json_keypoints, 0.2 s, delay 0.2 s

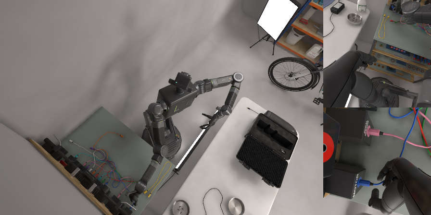R 491 -670 51, 72 -32 -62, -69 -17 -71, 10, tips 18 29 106, 18 64 107, 6 43 74, -10 40 68, -22 39 59. L 237 134 257, -63 -41 -66, -71 65 27, 96, tips 15 12 123, 21 -106 124, 4 -106 125, -13 -107 122, -28 -104 102. Base. Camera 538 -696 1720, -35 35 -87, 53 84 13
{"right": {"points": [404.6, -631.4, 125.4, 500.9, -667.0, 61.4, 480.4, -672.1, 40.4], "thumb": [17.8, 29.1, 106.4], "index": [17.6, 64.5, 107.4], "middle": [6.3, 43.2, 73.8], "ring": [-10.3, 40.4, 68.2], "little": [-21.7, 39.5, 58.8]}, "left": {"points": [312.7, 183.2, 336.7, 196.3, 171.8, 272.9, 278.5, 96.1, 241.8], "thumb": [15.0, 12.0, 123.1], "index": [21.1, -105.7, 124.2], "middle": [4.0, -106.2, 125.3], "ring": [-12.5, -106.9, 121.5], "little": [-28.1, -104.4, 102.2]}, "base": [0.0, 0.0, 0.000]}

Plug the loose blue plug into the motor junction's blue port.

{"right": {"points": [392.4, -618.3, 127.4, 488.4, -654.1, 63.4, 468.1, -659.1, 42.5], "thumb": [17.4, 28.5, 106.8], "index": [17.5, 64.4, 107.8], "middle": [6.3, 43.4, 74.1], "ring": [-10.3, 40.3, 66.4], "little": [-20.9, 39.5, 59.5]}, "left": {"points": [312.2, 183.9, 336.7, 195.8, 172.3, 272.9, 278.1, 96.6, 242.0]}, "base": [-0.1, 0.2, 0.000]}
